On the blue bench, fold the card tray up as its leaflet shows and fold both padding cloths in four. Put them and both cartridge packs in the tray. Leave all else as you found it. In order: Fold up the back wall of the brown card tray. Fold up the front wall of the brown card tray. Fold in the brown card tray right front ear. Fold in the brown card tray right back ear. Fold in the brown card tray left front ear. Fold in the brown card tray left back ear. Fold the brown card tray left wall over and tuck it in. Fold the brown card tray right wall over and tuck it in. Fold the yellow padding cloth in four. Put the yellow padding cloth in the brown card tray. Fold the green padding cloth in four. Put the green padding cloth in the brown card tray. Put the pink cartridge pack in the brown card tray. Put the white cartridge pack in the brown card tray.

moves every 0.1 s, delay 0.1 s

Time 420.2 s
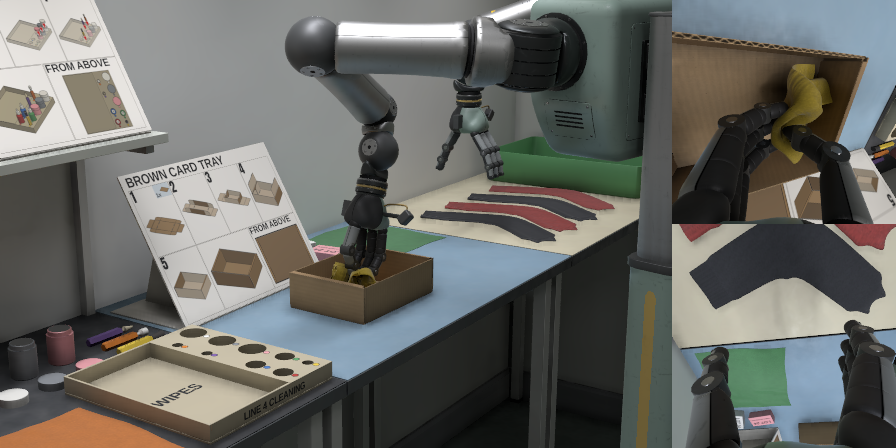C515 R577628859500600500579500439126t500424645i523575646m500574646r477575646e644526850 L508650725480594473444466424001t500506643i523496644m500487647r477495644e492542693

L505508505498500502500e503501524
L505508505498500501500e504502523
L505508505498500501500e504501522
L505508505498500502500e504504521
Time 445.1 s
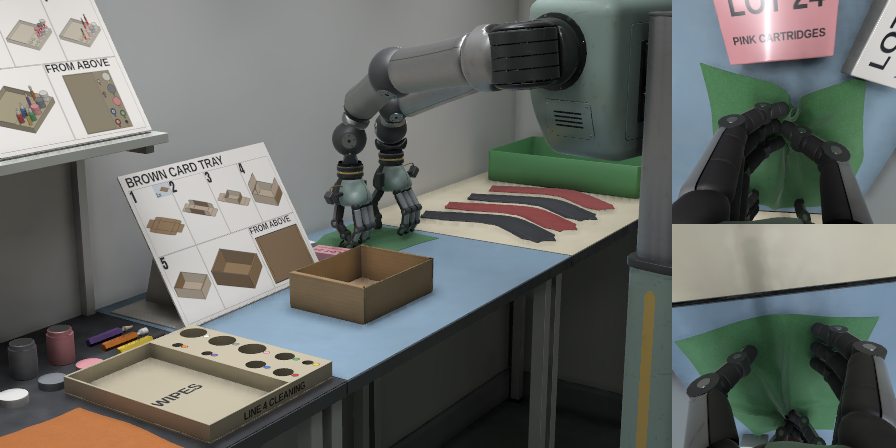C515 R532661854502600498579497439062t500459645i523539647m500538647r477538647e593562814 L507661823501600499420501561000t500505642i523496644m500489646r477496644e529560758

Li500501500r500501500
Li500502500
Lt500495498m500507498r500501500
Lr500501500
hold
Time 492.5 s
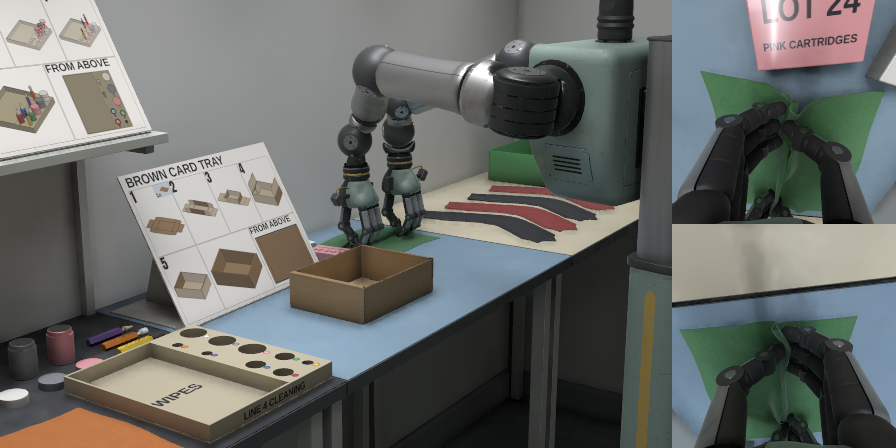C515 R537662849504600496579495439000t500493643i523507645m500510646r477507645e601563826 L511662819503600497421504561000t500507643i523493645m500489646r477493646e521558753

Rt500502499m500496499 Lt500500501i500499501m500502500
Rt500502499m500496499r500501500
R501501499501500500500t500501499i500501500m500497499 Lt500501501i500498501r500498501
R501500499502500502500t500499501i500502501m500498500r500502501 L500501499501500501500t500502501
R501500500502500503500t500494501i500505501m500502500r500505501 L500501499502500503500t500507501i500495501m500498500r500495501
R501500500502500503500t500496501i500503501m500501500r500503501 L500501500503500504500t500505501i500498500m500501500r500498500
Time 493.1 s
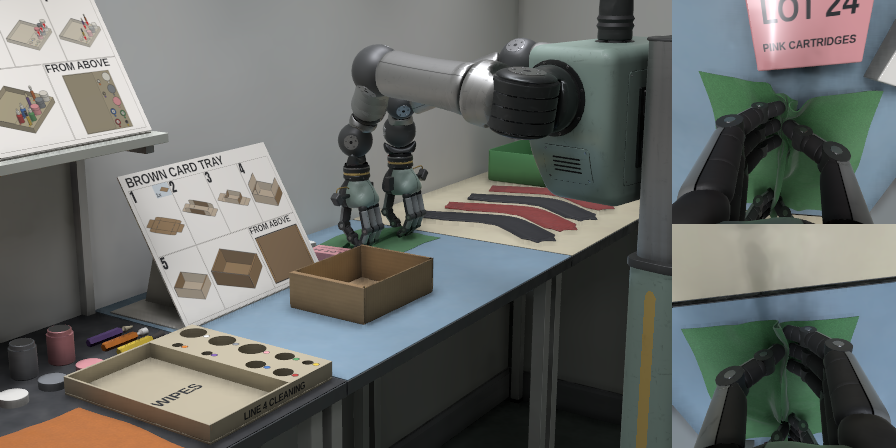C515 R537662849502600498579497439001t500492643i523508646m500510646r477509646e602562827 L511661819502600498421503561001t500507644i523492646m500489647r477491646e520558752

R500500500503500503500t500492502i500506501m500505501r500505501 L500501500503500503500t500508501i500495500m500498500r500496500
R500500500503500504500t500495502i500503501m500503501r500503501 L500501500502500503500t500506501i500497500m500499500
R500500500503500504500t500493501i500507501m500506501r500506501 L500501500502500503500t500508501i500494501m500495501r500494501
R500501500503500504500t500498500i500504501m500503501r500504501 L500501500503500503500m500496501
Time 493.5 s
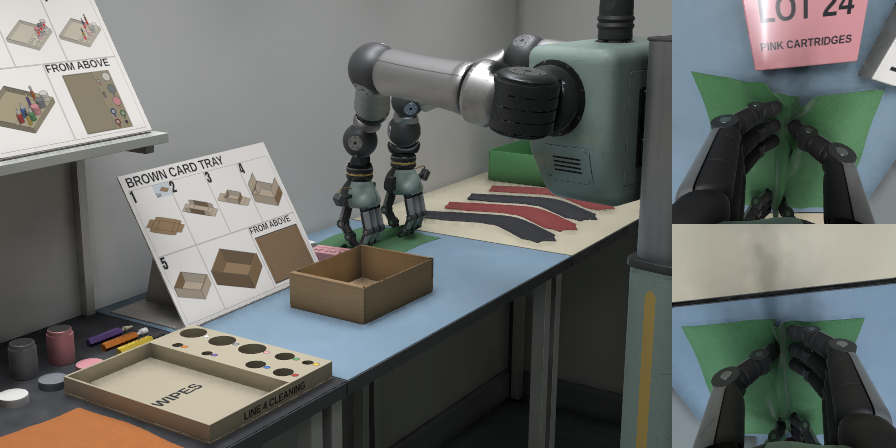C515 R537662850497600502579503439010t500485645i523512646m500512646r477512646e606560831 L511661820497600502421496561008t500514645i523488646m500488646r477488646e519557750

R499501500t500497499i500507500m500506500r500507500 L500501500502500503500t500507501i500492501m500493501r500492501
R499501500t500499499 L499501500t500501500i500494501r500494501
R499501501t500497500i500508500m500507500r500508500 L499502500t500502500i500492501m500491501r500491501
R499500501 L499502500t500499500m500494501r500494501
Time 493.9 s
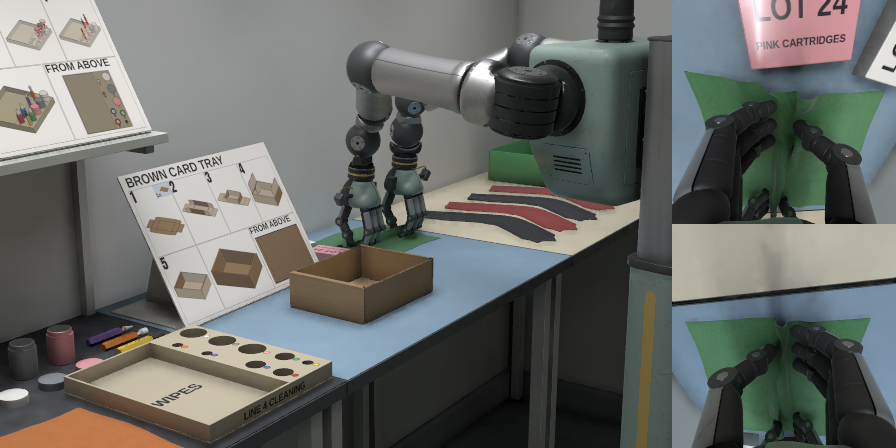C515 R536662850495600504579507439017t500483645i523517646m500517646r477517646e608560833 L510661820494600504421493561018t500520645i523482646m500483647r477483646e518556749

R499500501t500495501i500509501m500508501r500508501 L499502500t500503499i500491500m500491500r500491500
Rt500497500i500506501 L499502500t500502500i500494500m500494500r500494501
R499501500t500495500i500508501m500508500r500508500 L499502500t500504500i500492500m500492500r500492500
R499501500t500497500i500505501m500506500r500505500
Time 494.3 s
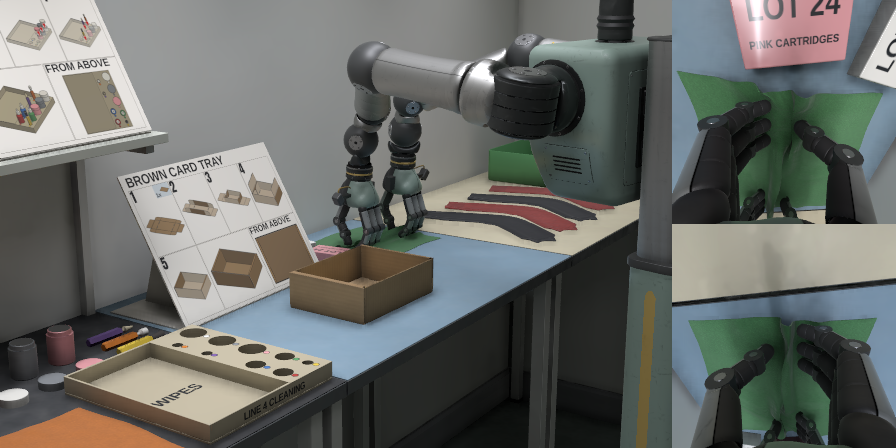C515 R536662851495600504579507439027t500479645i523524646m500523647r477524646e607560832 L509661821494600504421493561026t500521645i523476646m500477646r477477646e518557750

R499501500t500495500i500507501m500508500r500507500 L500502500t500506500i500492500m500492500r500491500
R499501501t500497500m500505500 L499502500t500503500i500495501m500494501r500494501
R499501501t500494500i500509500m500507500r500507500 L499502500t500505500i500493501m500492500r500492501
R499501500t500497500i500507500m500504500r500504500 L499502500i500495501m500494500
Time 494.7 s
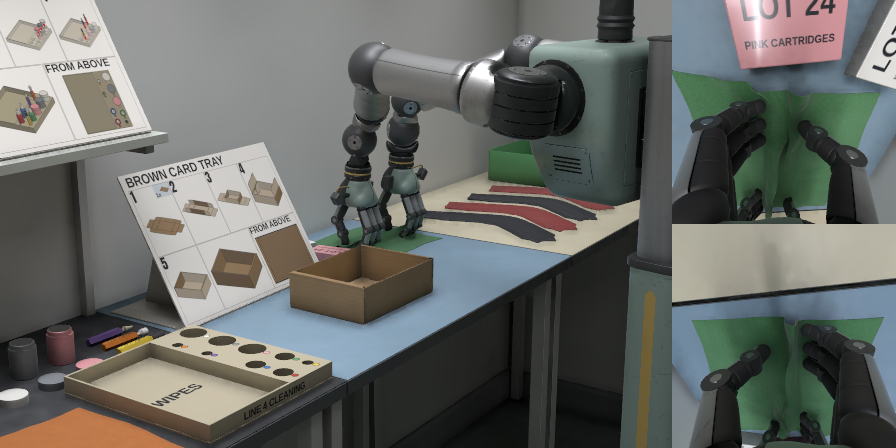C515 R535662852495600504579507439038t500475645i523528646m500530646r477530646e606560831 L508661822494600504421493561036t500525645i523471646m500471646r477471646e519557750

R499501500t500494500i500509500m500506500r500506500 L499502500t500506500i500493500m500492500r500491501
R499501501t500497500i500506501m500503501r500503501 L499502500t500503500i500495501m500496501r500494501
R499501501t500494500i500508500m500506500r500506500 L499502500t500506499i500493500m500495500r500492500
R499501500t500497500i500505501m500503501r500503501 L500502500t500503500i500496501m500498501r500494501
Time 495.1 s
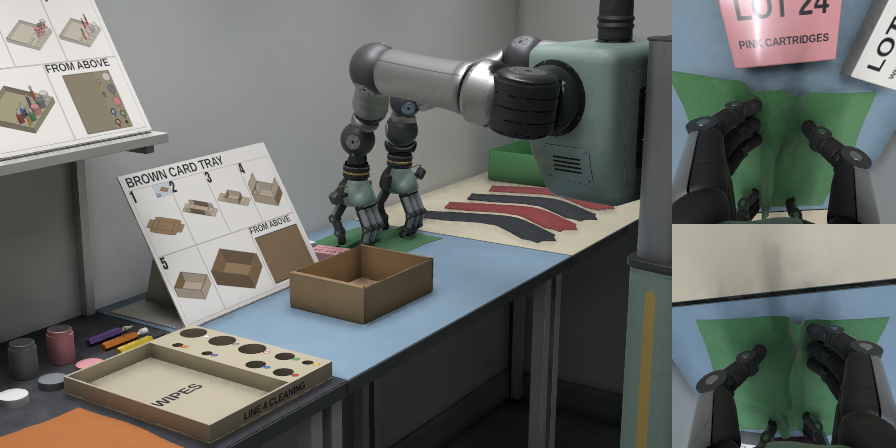C515 R534662852495600504579506439048t500470645i523535646m500535646r477535646e605561831 L508661822494600504421493561048t500530645i523466647m500465646r477466646e519557751

R499501500t500494500i500507500m500505500r500506500 L499502500t500506500i500493500m500495500r500492500
R499501501t500497500i500504500m500503500r500503500 L499502500t500503500i500496500m500497500r500495501
Rt500494500i500506500m500505500r500506500 L499502500t500506500i500493500m500495500r500493500
R499501500t500495500i500505500m500505500 L499502500i500495500
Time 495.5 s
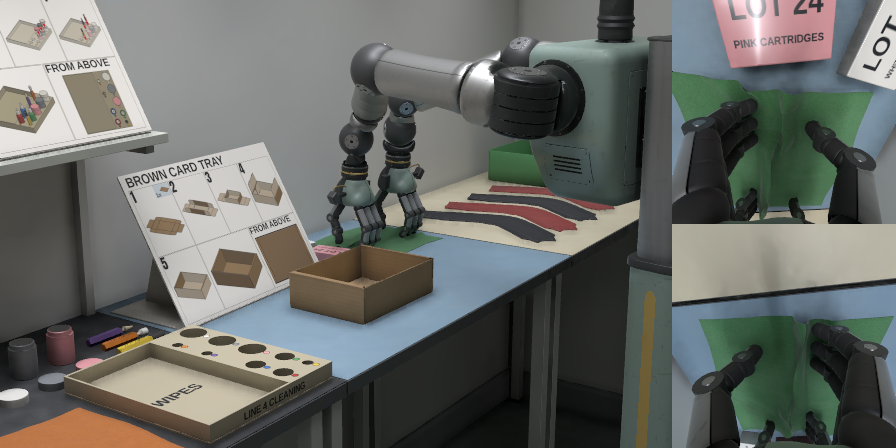C515 R533662853495600504579506439056t500465645i523540646m500539646r477539646e604561829 L507661823495600504421493561056t500535645i523462646m500461646r477461646e520557752

Rm500504500 Lm500498500
Rm500502500r500502500 Li500498500r500497501
R501502499500500500500i500500501m500501500r500501500 L501502499500500500500i500500501m500501500r500499501
R501502499499500498500i500499501m500499500r500500501 L501503499499500498500i500501500r500500501
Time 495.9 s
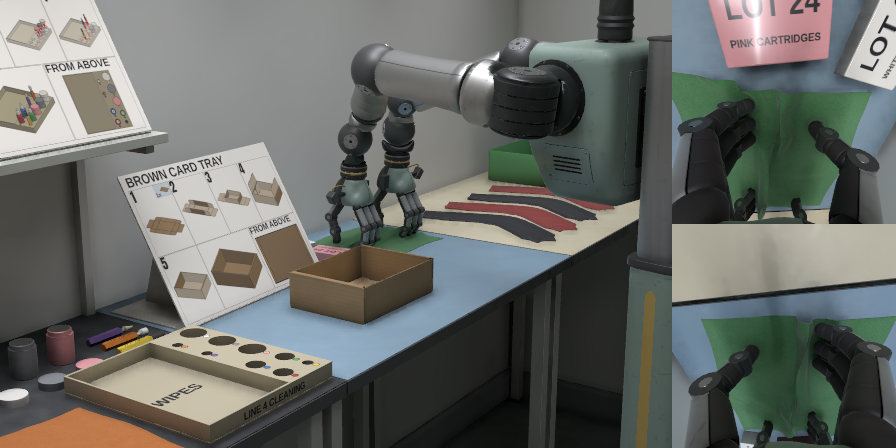C515 R532662853495600504579506439063t500461645i523543646m500542646r477542646e603562829 L506661823495600504421493561061t500538645i523459646m500459646r477459646e520558752

R501503499498500497500i500498501m500498500r500499500 L501503499498500497500i500502500m500502500r500501501
R500503500498500497500m500497500r500498500 L500503500498500497500i500502500m500503500r500501501
R501503500498500497500i500498500m500497500r500498500 L500503500498500498500i500502500m500503500r500501501
R500503500498500497500i500497500m500497500r500498500 L500503500497500498500i500503500r500502500
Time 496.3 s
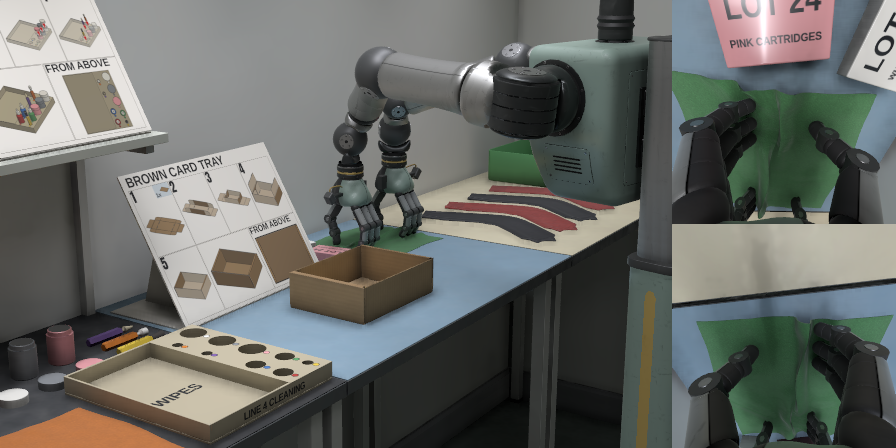C515 R532662854500600501579500439062t500461645i523542647m500541646r477541646e599564824 L506661823500600501421499561060t500539645i523460646m500461646r477459647e522559754

R500502499i500497500r500497500 L501503499t500498500i500501500m500501500r500501500
R501502498499499500500i500497500 L501503499t500494499i500502500m500502500r500503499
Rt500498500 L501503499500500499500t500490499i500504500m500505500r500505499
Lt500491499m500504500
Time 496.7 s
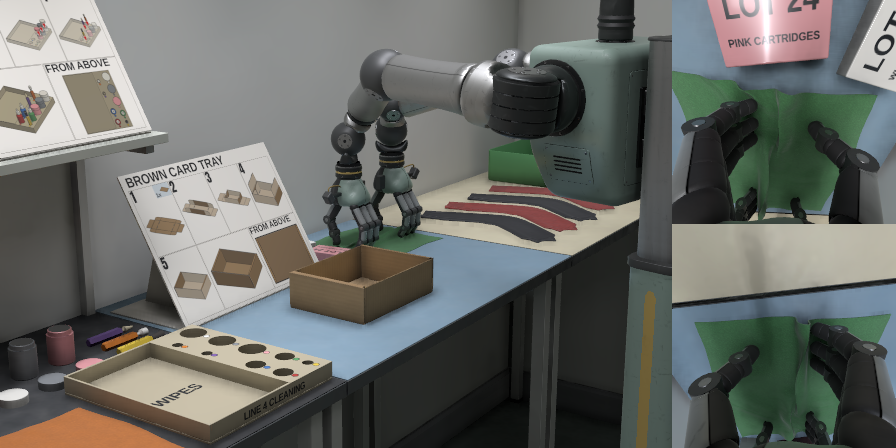C515 R532662854502600499580498439059t500462645i523539647m500538646r477538646e596567820 L506661824501600499421501561056t500537644i523462646m500463646r477461646e524561756

Lt500495500
Li500503500m500502500
Rt500497500 Lm500502500
Rt500497501i500499500 Lt500500501
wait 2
Ri500499500
Rt500500501 L502503498
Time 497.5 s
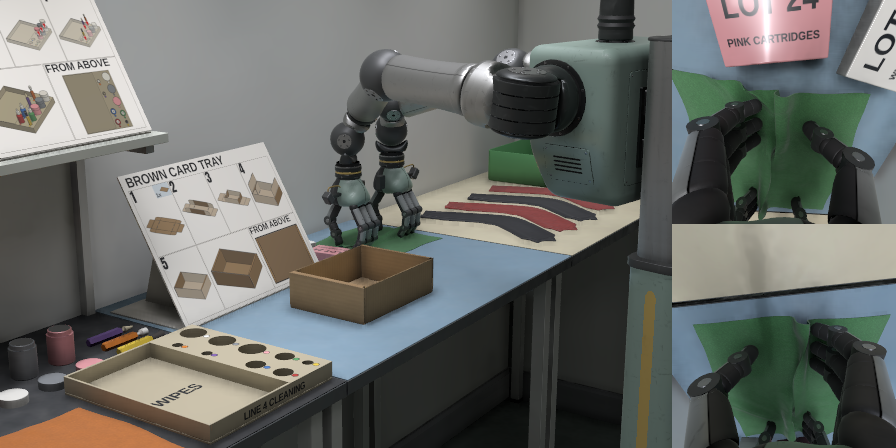C515 R532662854501600499580498440060t500460645i523538647m500538646r477538646e596567820 L506661824501600500421501561046t500531644i523467646m500467646r477465646e524561756

Rt500505500i500497500m500497500r500497500 Lt500503500i500499500m500499500
R503502497499500499500t500513498i500493499m500493499r500493499 L503503497499500499500t500504500
R504502497t500522495i500488499m500488499r500488499 Lt500505501m500498500r500500501
R505502496t500527493i500485498m500486498r500486498 L503503497t500503501i500501500m500500501r500502500
R505501497499500499500t500519495i500488498m500488498r500488498 L503503497499500499500t500503501i500501500r500502500
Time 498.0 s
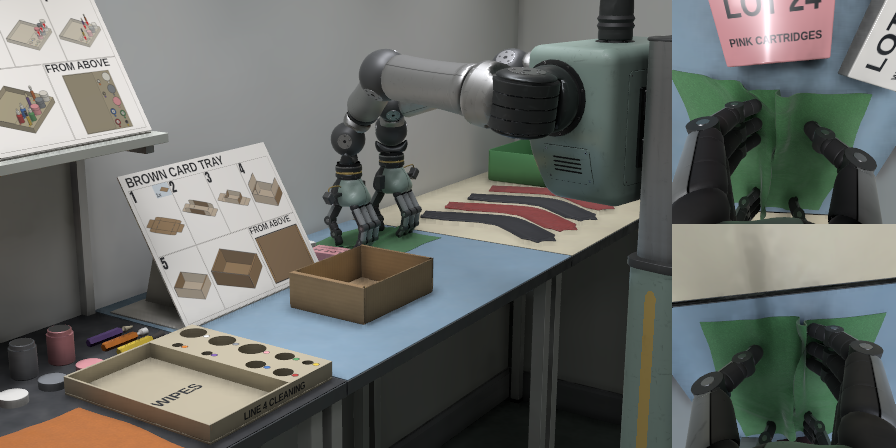C515 R532662853502600499580498440045t500470644i523532646m500532646r477532646e596567820 L506662823501600499421501561048t500533644i523466646m500467646r477465646e524561755

R503501498t500509498i500493499m500493499r500493499 Lt500501501i500502500m500502500r500502500
R503500497t500496502i500501501m500501501r500501501 L503503497t500497500
R503500498500500499500t500487505i500505502m500505502r500505502 L503503497499500498500t500491499i500504500m500504499r500504500
R503500498t500482505i500508502m500508502r500508502 L503503497t500484497i500507499m500507499r500507499
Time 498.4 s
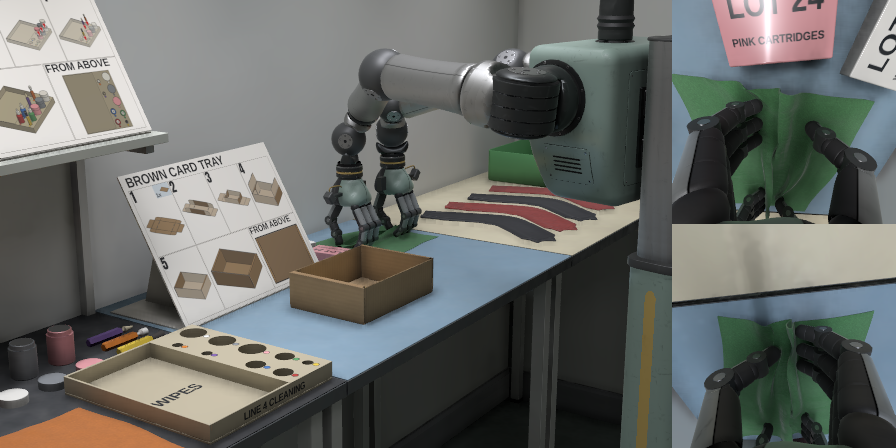C515 R533663853503600498580497440018t500486640i523522644m500522645r477522645e596567821 L507661823501600499420501561049t500534644i523468646m500468647r477467646e523560755

R503500497t500489504i500505502m500504502r500505502 L503503496t500478494i500511498m500511498r500511498
R504501497499500500500t500489503i500504501m500503501r500504501 L503503496t500484496i500510498m500510498
R504502498t500493502i500499500m500499500r500499500 L502502498499500499500t500492498m500507499r500506499
R504503498499500499500t500493502 L501501498t500500502i500503501r500503501
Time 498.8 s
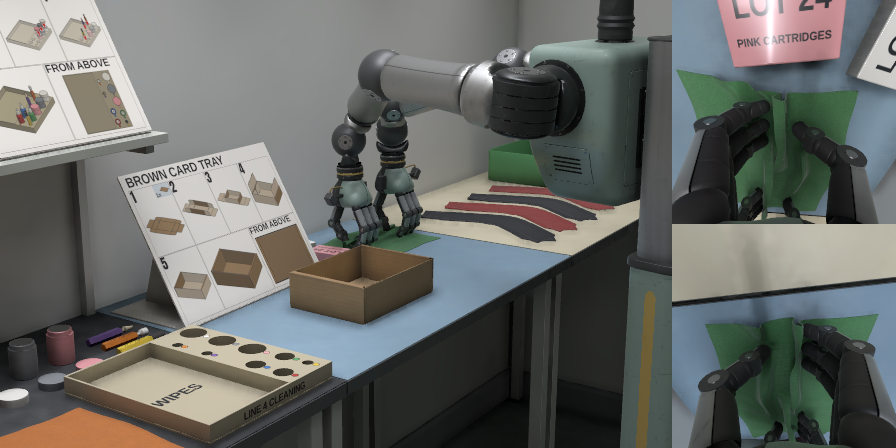C515 R534662852503600498580496440036t500475644i523528647m500528647r477528647e596566821 L508662822503600499421503561021t500516640i523477645m500477645r477476645e523561755

R504503498t500498501i500497500m500497500r500497500 Li500501501m500501501
R504503497t500503500 L502501498499500500500t500507503i500498501m500498501r500499501
R504503497t500510498i500495499m500495499r500495499 L502501498t500511503i500494501m500494501r500495501
R504503497499500499500t500515496i500493498m500493498r500493498 Lt500513503i500493501m500493501r500494501
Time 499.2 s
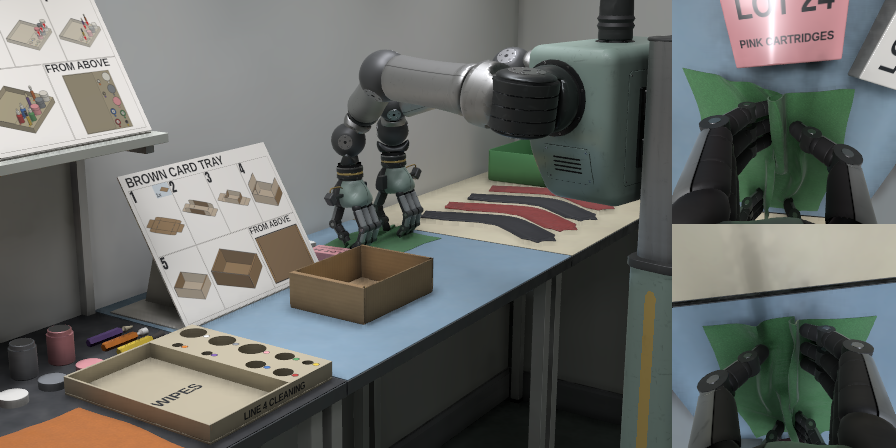C515 R534662852504600497580496440035t500473644i523526647m500526647r477526647e596566821 L508662822503600498421504561018t500515642i523480645m500480645r477479645e524561756

Rt500511498i500495499 Lt500514503i500495501m500495501r500494501
Rt500504500m500497500r500497500 Lt500514503
Rt500499502 Lt500513504r500499501
Rt500497502 Lt500512503
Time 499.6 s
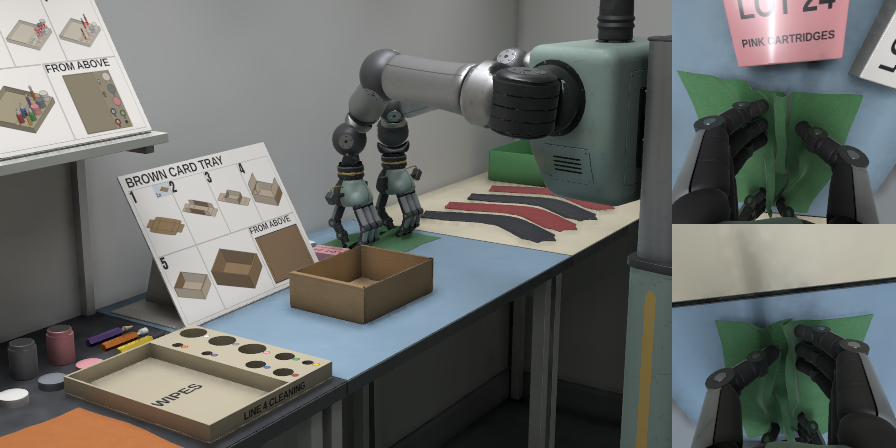C515 R534663852504600497579494440017t500485642i523520645m500520645r477520645e596567821 L508662822503600497421504561032t500524643i523474646m500474646r477473646e524561756

R502501499t500497502i500500501 Lt500511503
Rt500497502 Lt500510502
Rt500496502 Lt500510502
Rr500500501
Rm500500501 Lt500508502
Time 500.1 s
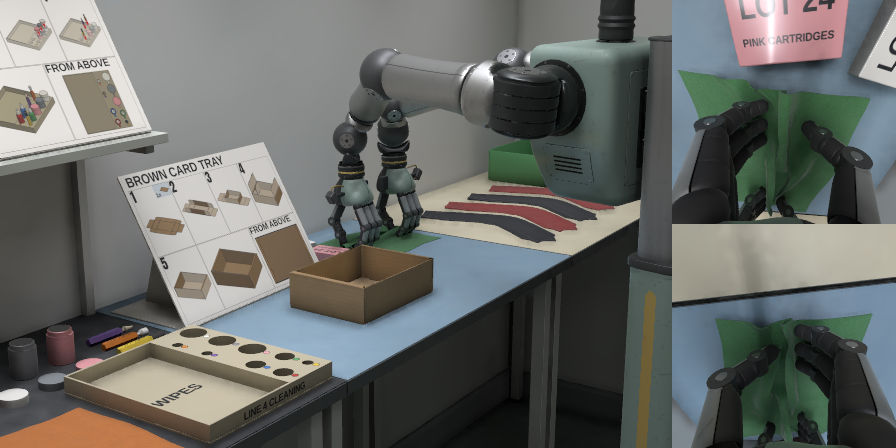C515 R535662852504600497579494440018t500485643i523520646m500520646r477520646e596567821 L508661822503600498421503561039t500531645i523474646m500474646r477473647e524560756

Lt500507502
Lt500500501i500501501m500501501r500502500
R502502498t500494502i500501500m500501500r500501500 L501505497t500499500i500501500m500501500r500502499
Rt500493502r500502500 Lt500491498i500505499m500504499r500506499
R503502498t500492502i500502500m500502500 L502504496t500497500i500503500m500502500r500502500
Rt500493502i500500501m500500501r500501500 L503504496t500496500i500503500m500504500r500503500
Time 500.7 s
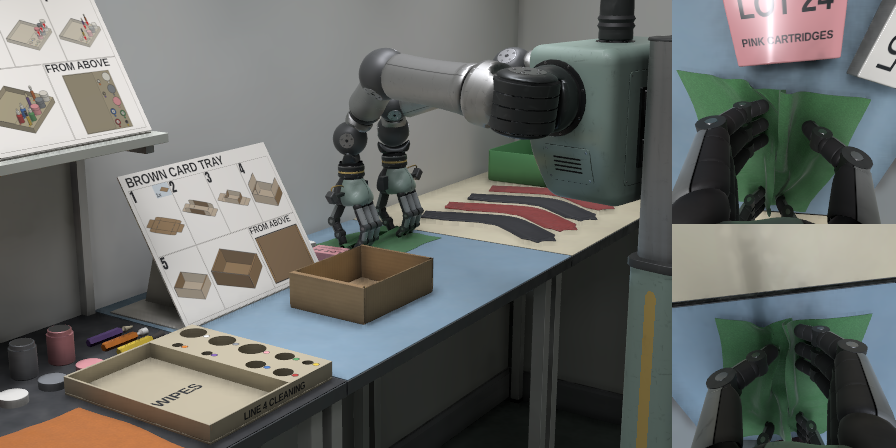C515 R535662852504600497579494439019t500484643i523521646m500520646r477520646e596566821 L508661822502600498421503561037t500530645i523475646m500475646r477475646e524560755

R503502498500500500500t500493502m500499500r500499500 L503503496t500497501
R503502497t500497502i500498500m500498500r500498500 L504503496i500503500m500504500r500503500
R503502497500500501500t500501500m500498499 L503503496t500496501
R503502498t500507498i500496498m500495498r500496498 L503503496t500496500i500504500m500503500r500504500
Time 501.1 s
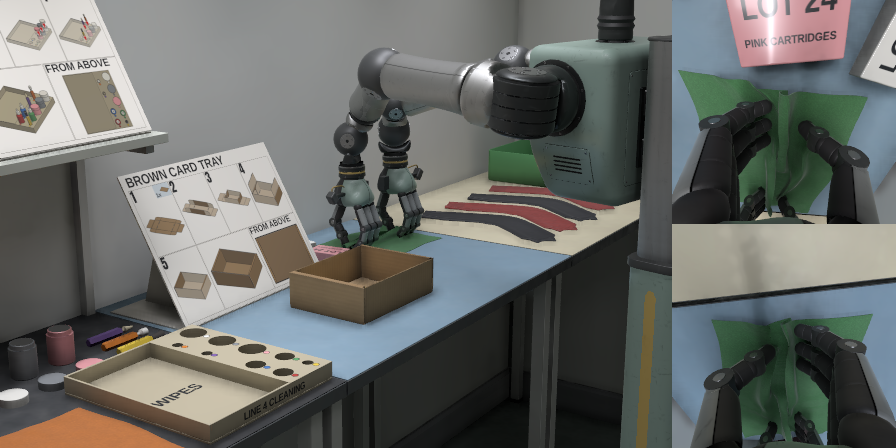C515 R535662851504600497579495439022t500481644i523520647m500520647r477521646e597565822 L509661822502600498421503561029t500526644i523478646m500479646r477478646e523560755

R503502498500500500500t500514495i500492497m500492497r500492497 L503503496t500496500
R503501497t500521491i500489496m500488496r500489496 L503503496t500496500i500504500m500503500r500504500
R503500497t500519491i500489497m500489497r500489497 L503503496m500503500
R503499498t500515492i500491497m500490497r500490497 L504503496t500497501i500504500m500504500r500504500
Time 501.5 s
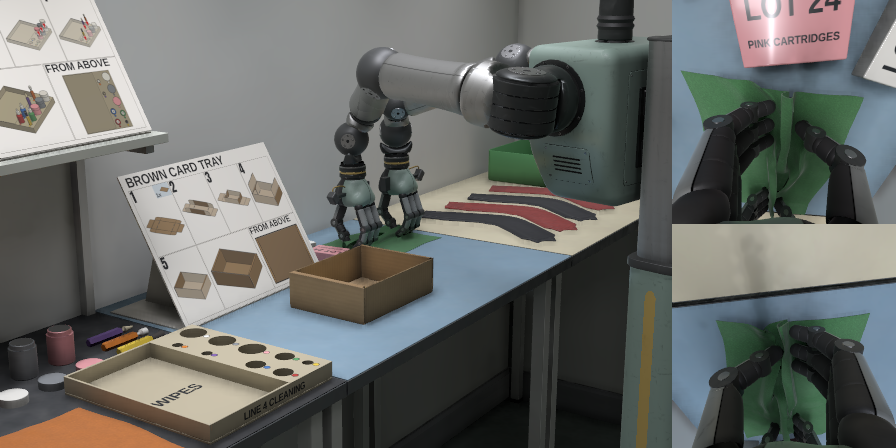C515 R536663851503600497579496439003t500492640i523513644m500513644r477513644e599565824 L509661821503600498421503561022t500522644i523482646m500482646r477482646e522560754

R503499498501500501500t500510496i500494499m500491498r500494499 L504503496t500497501
Rt500507498i500498500m500491498r500497500 Lt500497501
Rt500504500i500501502m500492499r500500502 Lt500495498i500503499m500503499r500503499
Rt500501501i500503502m500494499r500501502 L502503497t500484493i500509497m500509497r500509497
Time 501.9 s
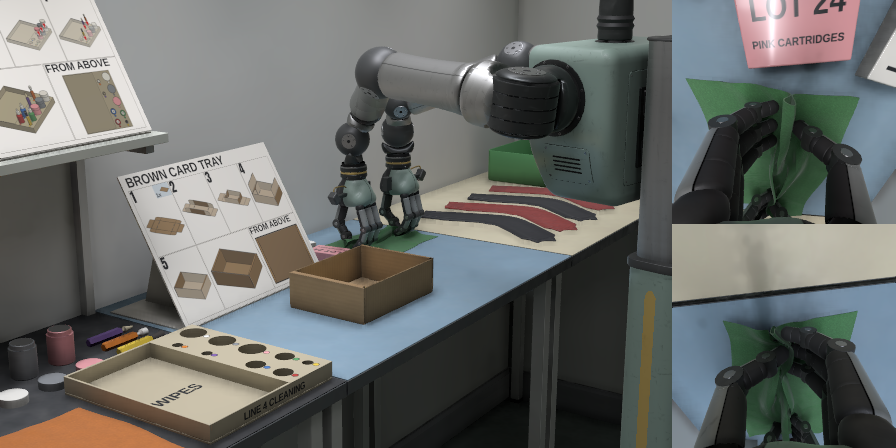C515 R536663850503600498579497439000t500496639i523506642m500514645r477507643e601563826 L510661821503600498421504561015t500518644i523485646m500485646r477486646e522559754

Rt500498502i500503502m500495499r500502501 Lt500479490i500513495m500512495r500513495
Rt500497502i500503502m500496499r500502501 Lt500486494i500509497m500508497r500509497
Rt500496503r500502501 Lt500495499i500503500m500505500r500503500
Rt500495503i500502501m500497500r500502501 Lt500499501i500498502m500504500r500499502
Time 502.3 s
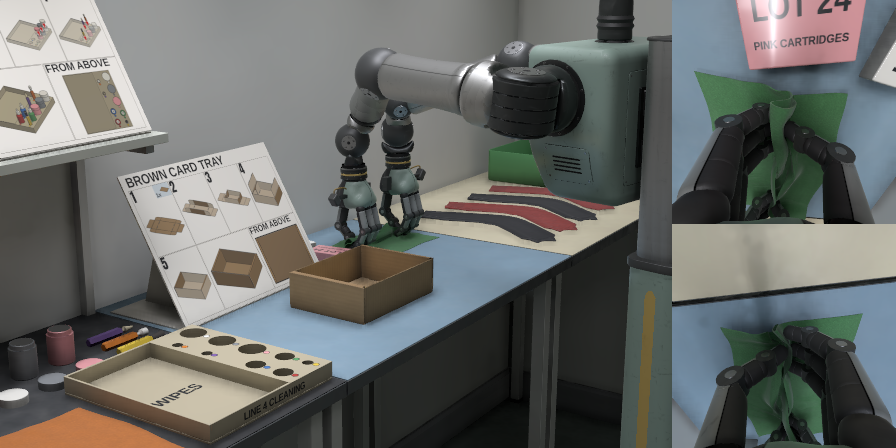C515 R536662850503600498579497439000t500495641i523509645m500513646r477509645e601563826 L510662820503600497421504561000t500507640i523496643m500489644r477495643e522560754

Rm500498500r500502501 Lt500502501i500497502m500503500r500498501
Lt500502501m500502500r500498501
Rt500497502i500501501 Lt500503501i500498501r500498501
Lt500503502i500498501m500501501
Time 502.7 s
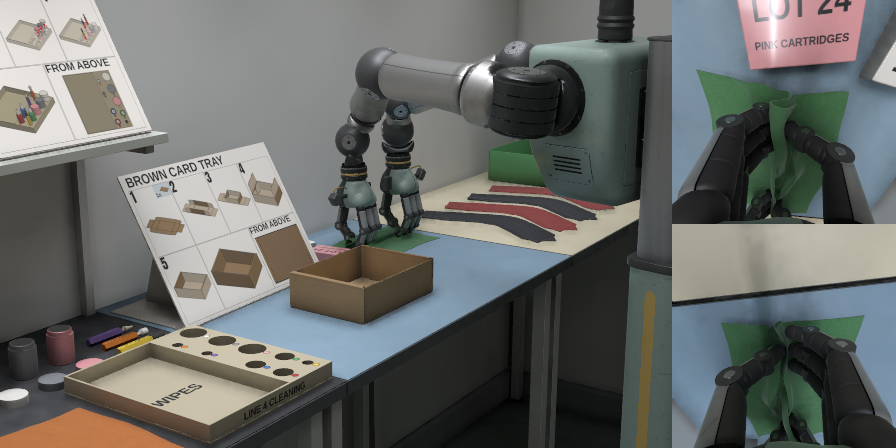C515 R536662850503600498579497439002t500492643i523511646m500512646r477511646e601563826 L510662820503600497421505561001t500509642i523493645m500491645r477493645e522560754

Rt500497501m500499500 Li500498501m500500501r500498501
R502501499t500496501i500501500m500500501r500501500 L502500499t500503502i500497501m500499501r500497501
R503501499 L502500498t500505502m500498501r500497501
R503500498 L502500498t500503502i500497501m500497501r500496501
R503500498499500499500t500499502i500499501m500499500r500498501 L502500498t500501502i500499501m500499501r500499501
R503500498t500502500i500499500m500498499r500499500 L502500498t500499500i500501500m500502499r500501500
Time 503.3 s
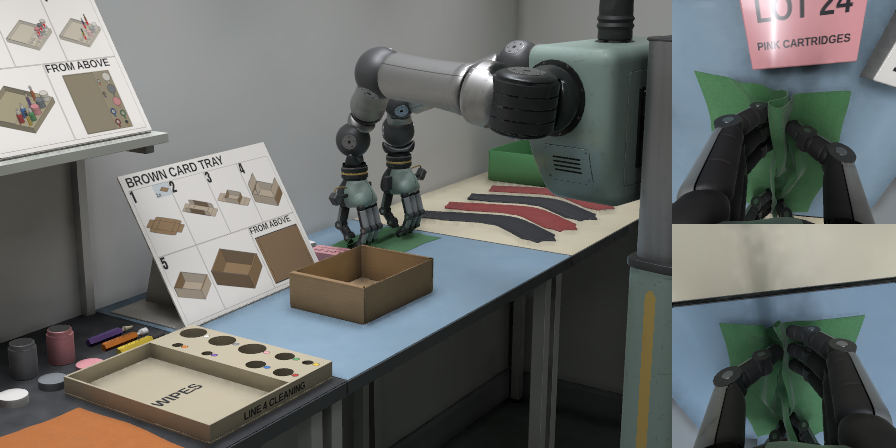C515 R536662850502600498579497439004t500489644i523512646m500511647r477512646e601563827 L510662820503600497421504561003t500511643i523490646m500490646r477490646e522559754

R503500498t500507498i500496499m500495498r500496499 L502501498t500494498i500504499m500505499r500504499
Rt500510496i500494498m500493498r500495498 L502501498t500491496i500506498m500507498r500506498
Rt500507497i500496498m500495498 Lt500493497m500505498
Rt500504499i500498500m500495499r500499500 Lt500495498i500502499r500502499
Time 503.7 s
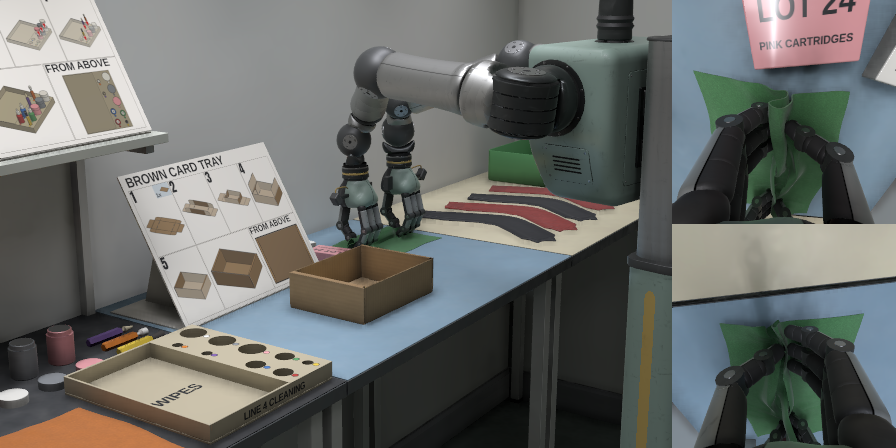C515 R537662850503600497579496439001t500492644i523509646m500510646r477509646e601563827 L511662820503600497421504561000t500509643i523493646m500491646r477493645e521559753

Rt500502499i500501500m500496499 Lt500497499m500504499
Rt500501500i500502501r500502501 Lt500498500i500499501m500503500r500499501
Rm500497499 Lt500499500i500498501r500498501
Rt500499501 Lt500500501m500502500
R502501499
R501502499r500501500 L500502499
Rt500498501i500502501m500499500 Lt500501501i500498501m500500499r500498501
R500502500t500496501i500503501m500501500r500503501 L499502500t500504501i500496501m500498500r500496501
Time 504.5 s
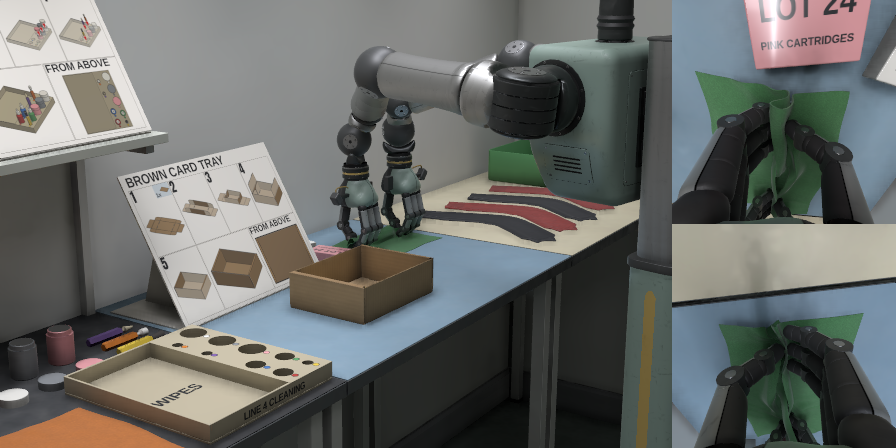C515 R537662850503600497579496439001t500492644i523509646m500510647r477509646e601563827 L511661820503600497421504561000t500509644i523493646m500491647r477493646e521559753

Rt500494501i500504501m500503500r500504501 Lt500506501i500494501m500496500r500494501
R500502500m500502499r500503500 L499502500t500505501i500496500m500497500r500496500
R500501500t500491501i500504500m500504500r500503500 L499502500t500509501i500495500m500495500r500494500
R499501500t500492502i500503500m500502500 L499502500501500501500t500508502i500497500r500496500
